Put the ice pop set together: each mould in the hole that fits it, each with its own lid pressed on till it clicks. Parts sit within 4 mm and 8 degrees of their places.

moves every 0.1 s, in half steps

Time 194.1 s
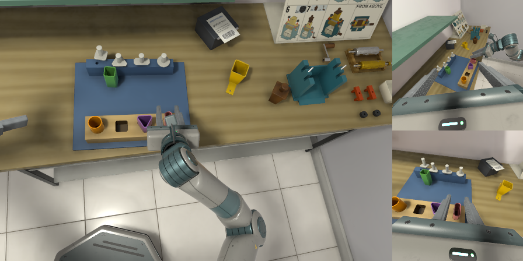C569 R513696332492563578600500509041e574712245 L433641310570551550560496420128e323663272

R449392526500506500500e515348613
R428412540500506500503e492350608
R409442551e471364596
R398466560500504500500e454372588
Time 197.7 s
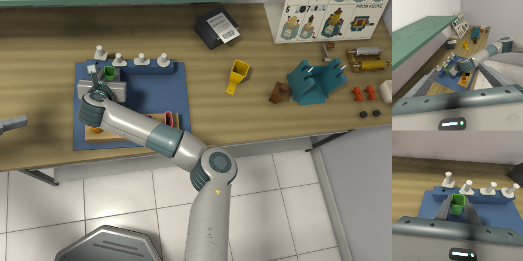C569 R467718370500563578600500500035e543677280 L433641310570551550560496420128e323663272

R502470496
R503440492
R507408473500498500500
R514402450500496500500
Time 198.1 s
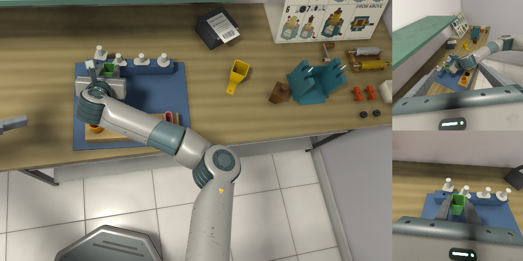C569 R467709368500563578600500500035e544673281 L433641310570551550560496420128e323663272

R523422417500492500500
R532452392500490500500
R536480373500490500500e576500477
R539494367500490500500
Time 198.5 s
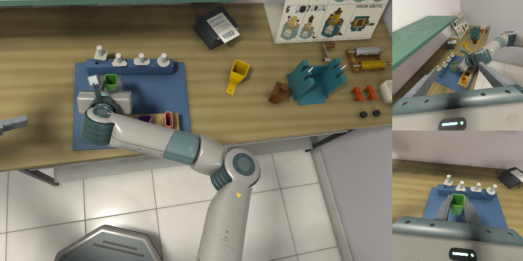C569 R472701351495562578600500506035e555670279 L433641310570551550560496420128e323663272

R537502365498492500500
R535506369498492500500
R530516392498494500500
R523524421
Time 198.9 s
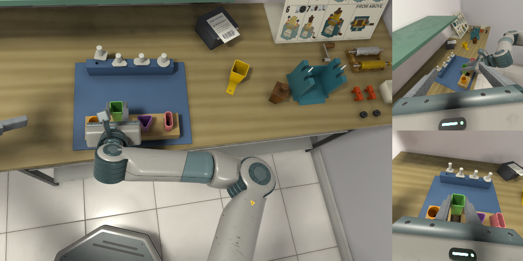C569 R477702331492562578599500511035e565673274 L433641310570551550560496420128e323663272

R515520456
hold
R503504492
hold
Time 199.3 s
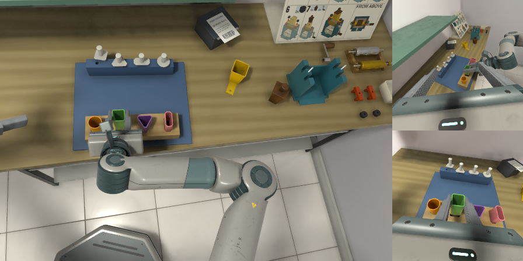C569 R478704328492563577599500511035e567676272 L433641310570551550560496420128e323663272

hold
hold
R502502498
R502508500
R502518500
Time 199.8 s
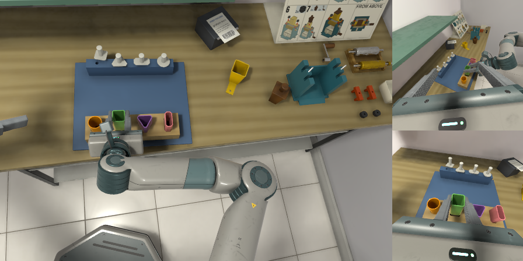C569 R478705328492563577599500511035e567676272 L433641310570551550560496420128e323663272

R502524498
R502530498
R502534496e505518491
R502538498e505520489
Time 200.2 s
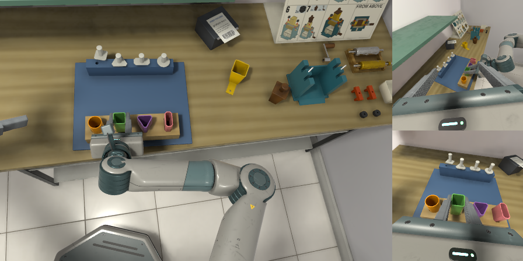C569 R478711328492563577599500511035e567679271 L433641310570551550560496420128e323663272

R502538498e505520489
R502532498e503518492
R500522496
R500512496
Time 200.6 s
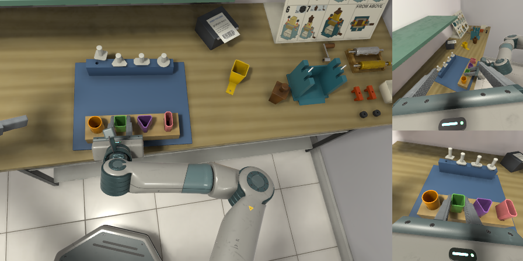C569 R478716328492563577599500511035e568682269 L433641310570551550560496420128e323663272

hold
hold
R502500498500500502517
hold
hold
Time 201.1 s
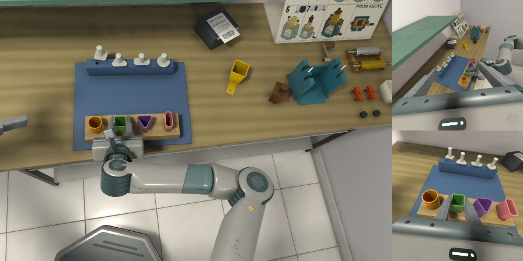C569 R478716328491562578599501511035e568683269 L433641310570551550560496420128e323663272

R500500498500500500500
hold
hold
hold
